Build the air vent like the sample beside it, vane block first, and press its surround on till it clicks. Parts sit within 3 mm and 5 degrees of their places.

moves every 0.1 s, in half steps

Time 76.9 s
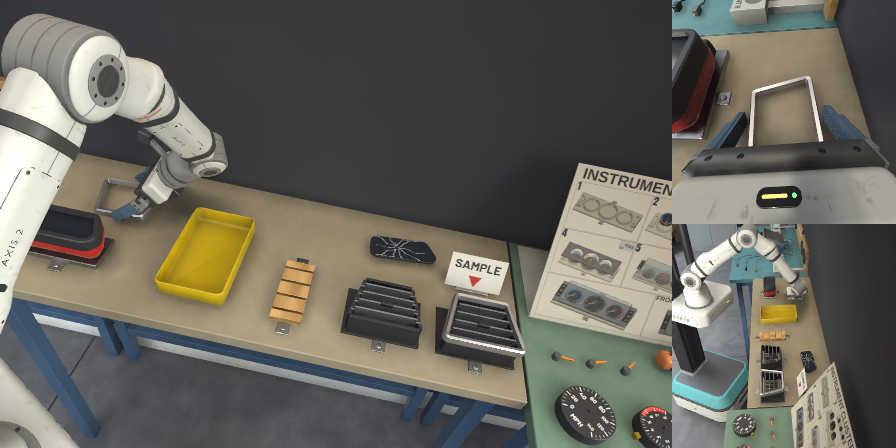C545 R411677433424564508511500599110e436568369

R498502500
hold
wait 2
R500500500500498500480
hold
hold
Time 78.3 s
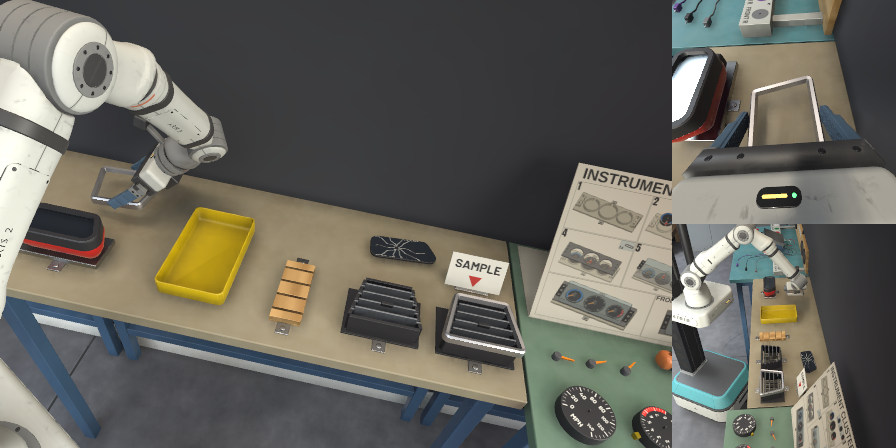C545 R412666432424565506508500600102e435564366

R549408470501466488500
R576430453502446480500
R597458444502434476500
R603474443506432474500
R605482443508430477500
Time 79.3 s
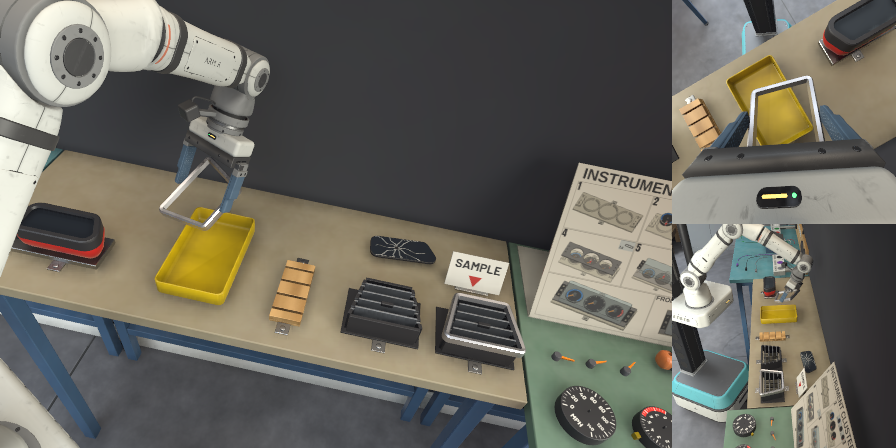C545 R460648407475589461414499552102e439554354

R611494450511426493500
R611496450506426497500
R611500448502424498500
R611504450498424498500
R611508450494424497500
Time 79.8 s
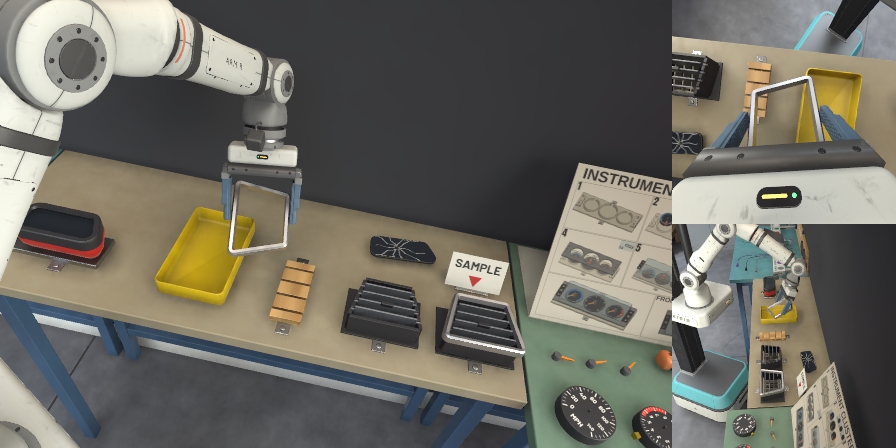C545 R488647394504590457401500490102e443550348

R611512450490426497500
R611516450486426495500
R609518451485428493500
R609520453483428488500
R608522455483428484500
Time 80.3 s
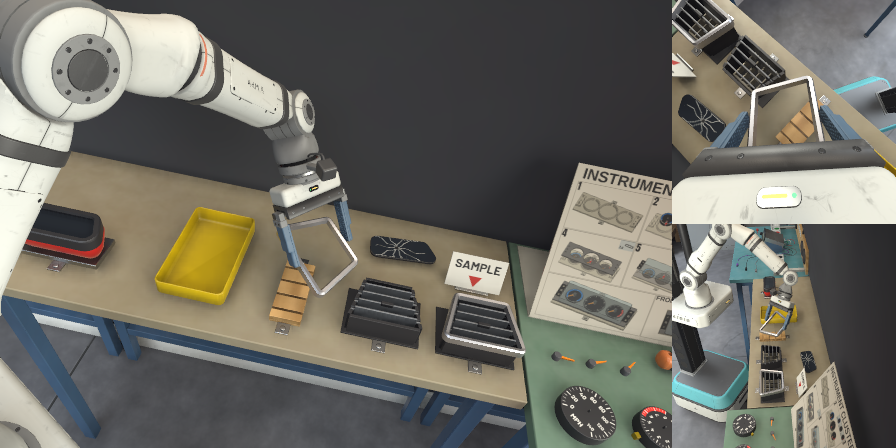C545 R516651382537584459426500433102e448549344

R610522458484428480500
R608520459486430479500
R602520463488434479500
R589520468492438481500
R564524476495452486500
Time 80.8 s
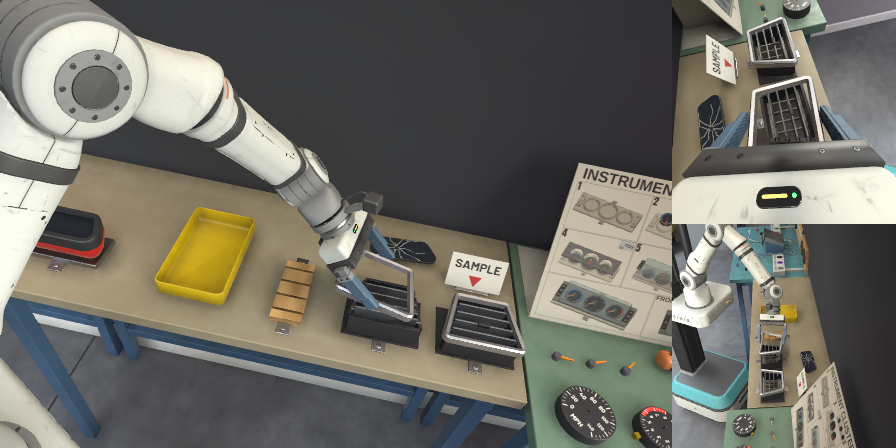C545 R541656373568571481473500404102e453548337

R542528484497468490500
R521530494499484494500
R508526499
R502514500500498500500
hold
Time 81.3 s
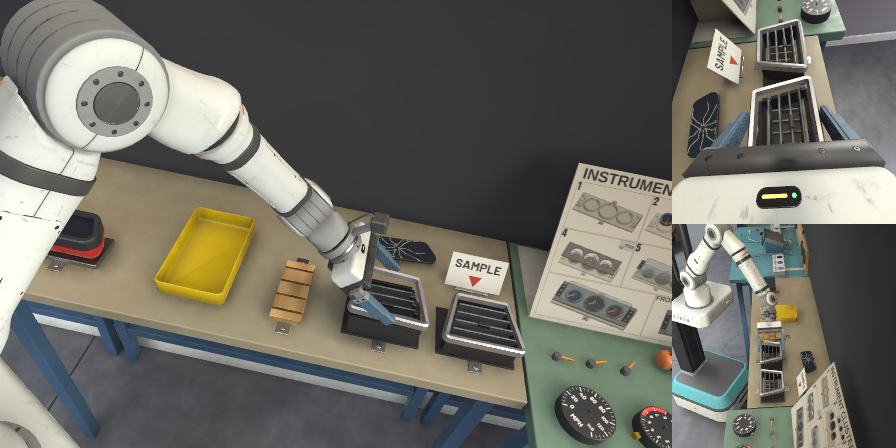C545 R545661371572569488484500401102e458550336

hold
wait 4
R500502498
R500506498
R500510498
R500510500
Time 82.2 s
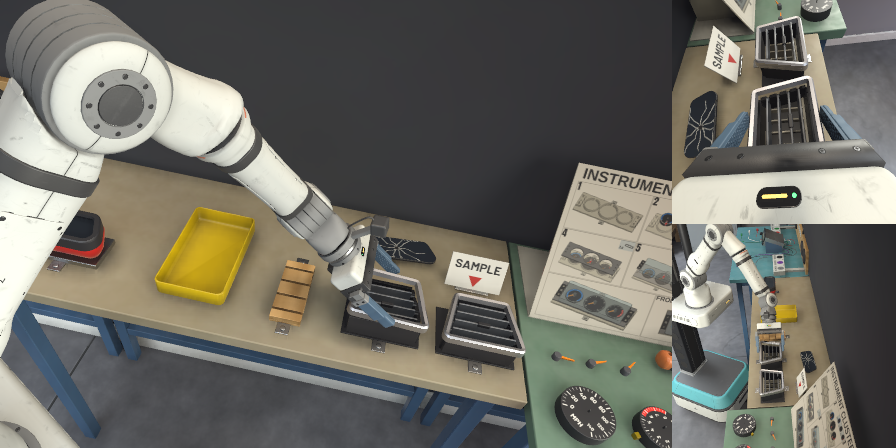C545 R545663371572569488484500401102e458551336

R500510500
R500508500
R498506500
R498504500
R496502500
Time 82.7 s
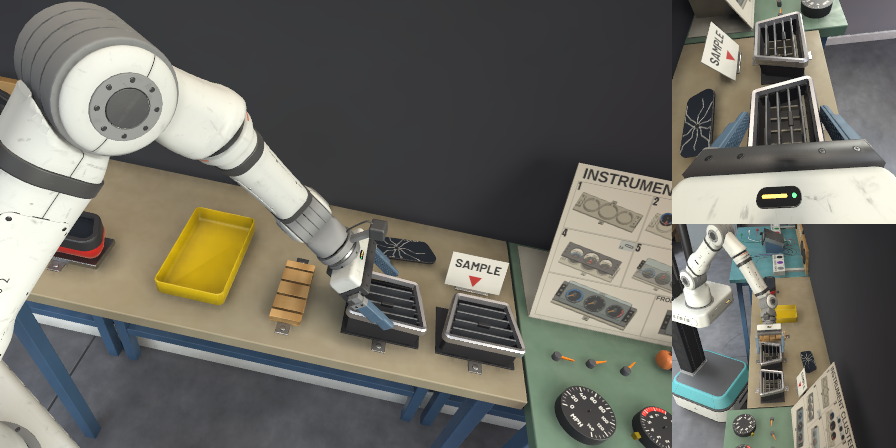C545 R545665371572569488484500401102e459552337

hold
R496500500500500498500
R498502500499500494500
R498502502499500492500
R500504502499500492500
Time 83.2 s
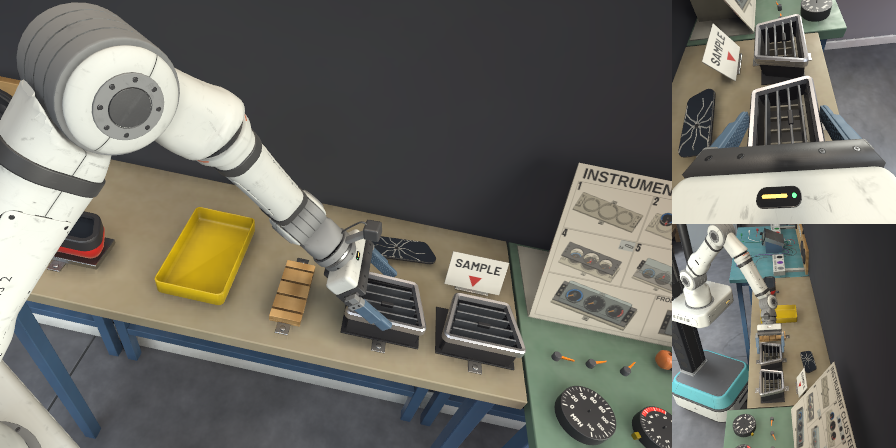C545 R545665371574566488484500401102e459552338

R500506500499500494500
R500508498
R500510500
R500516500
R500520500
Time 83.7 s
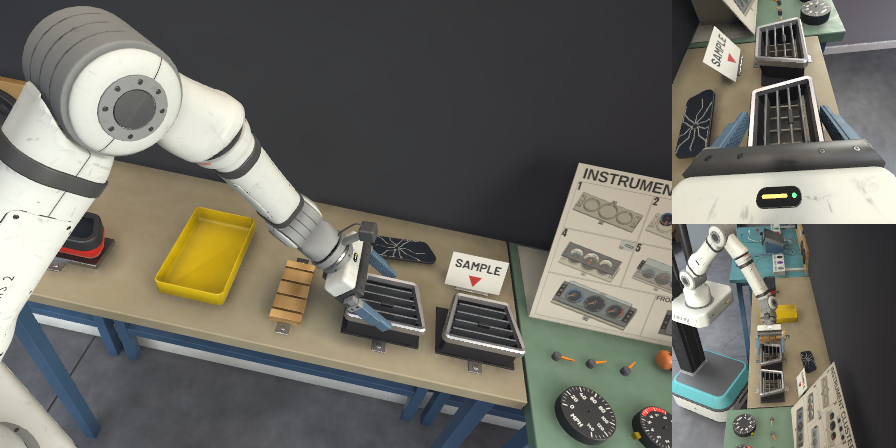C545 R545666371576564487484500401102e459553339

R500524500
R500530500
R500534500
R500538500
R504504502500500502500
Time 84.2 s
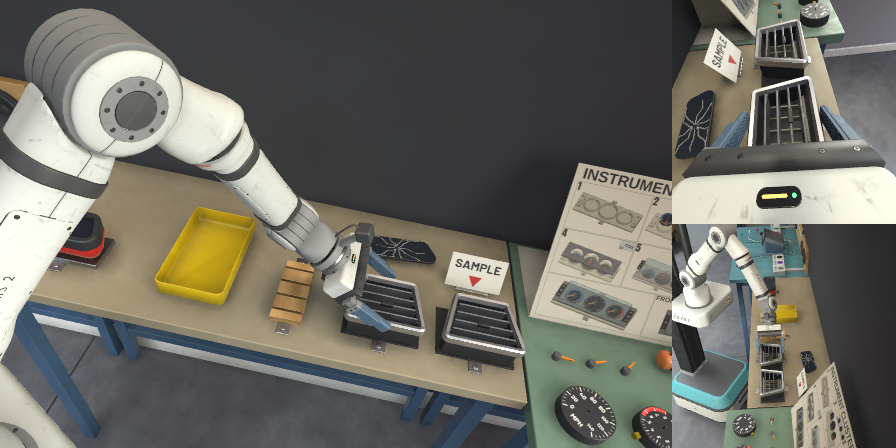C545 R545666371578562487484500401102e460554340

R502504502500500504500
hold
hold
hold
hold
R502500500499500506500
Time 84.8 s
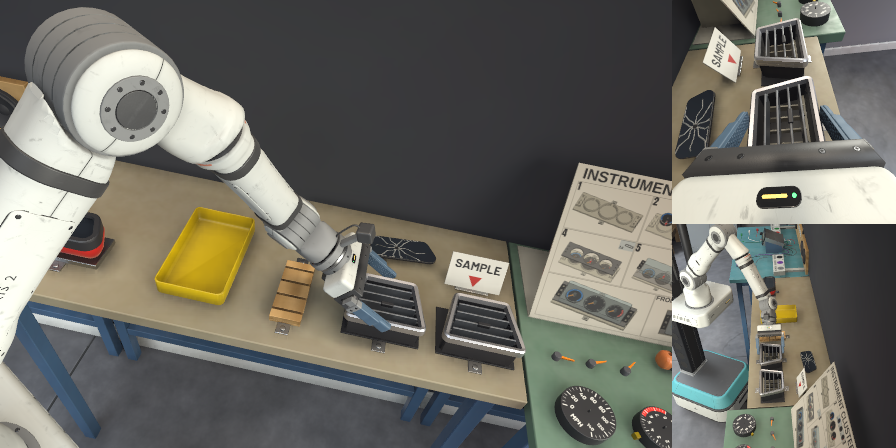C545 R545666371577563487484500401102e459554340

hold
R500498500
hold
hold
R500498500500500500510
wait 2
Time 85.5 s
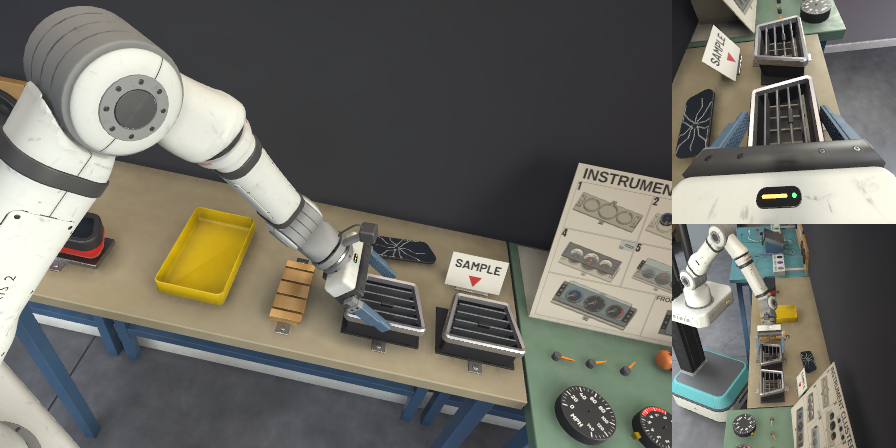C545 R545666371576564488484500401106e459553339

hold
R498492500
R492476501
R484460501
R478448502
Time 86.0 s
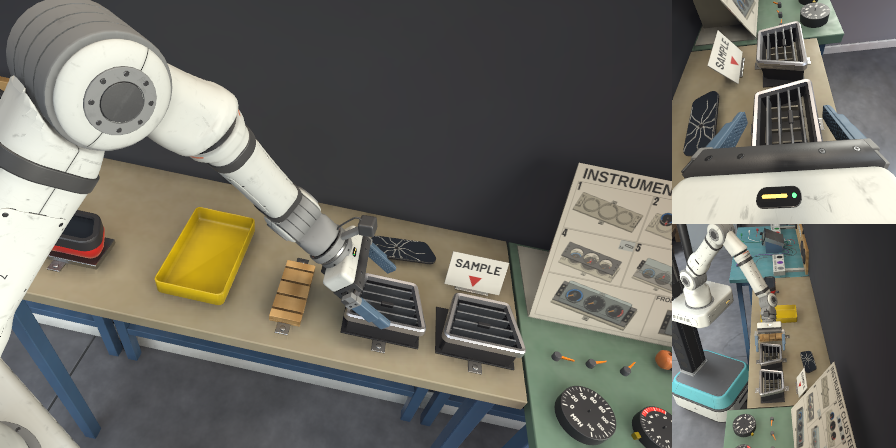C545 R543662372576564488484500401110e457550337

R468438503
R453428506
R443424509
R445428507
R455442506
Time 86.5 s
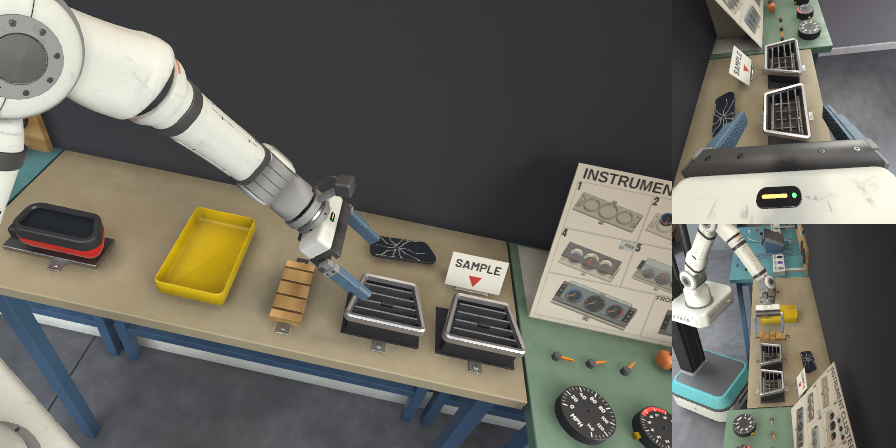C545 R532644373576564488484500401110e443540330

R465456505
R476470504
R484480503
R492488501
hold
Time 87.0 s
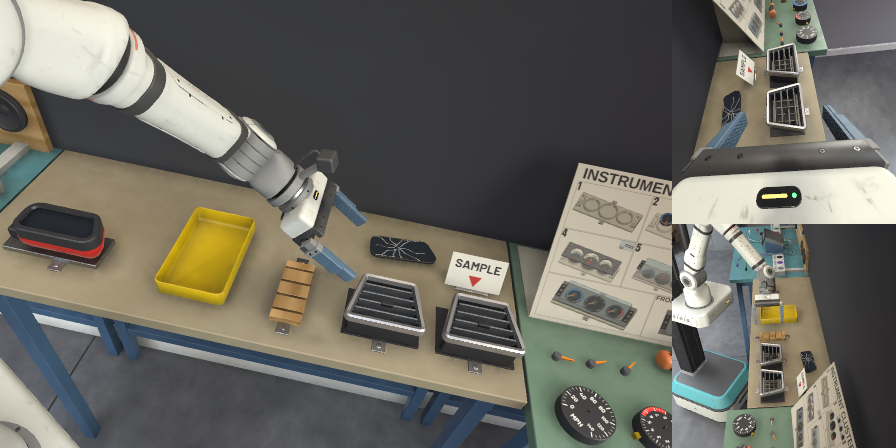C545 R526636374576564488484500401110e437536326

R500498500
hold
hold
hold
hold
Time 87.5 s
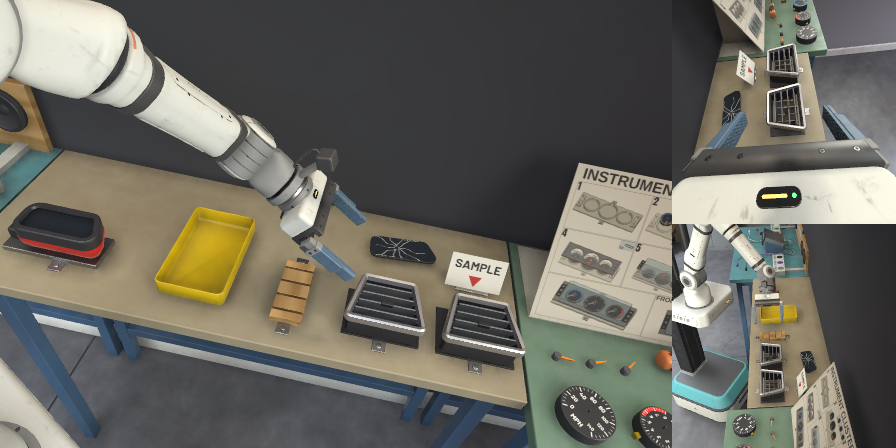C545 R526636374576564488484500401110e437536326

hold
hold
hold
hold
hold
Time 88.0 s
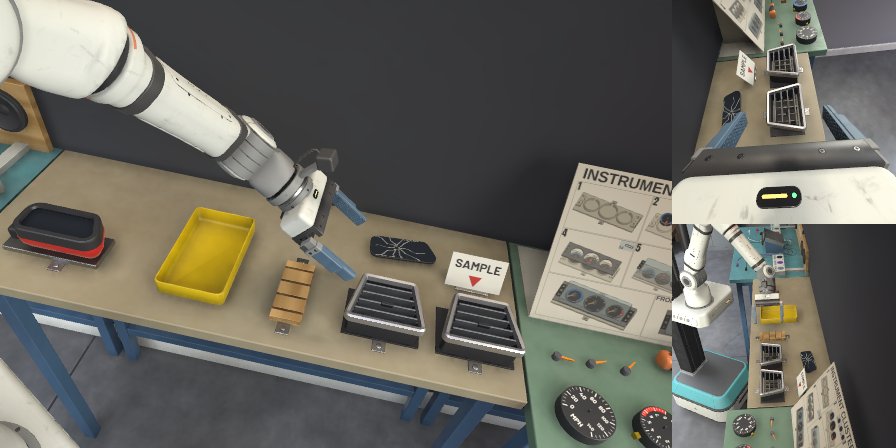C545 R526636374576564488484500401110e437536326

done
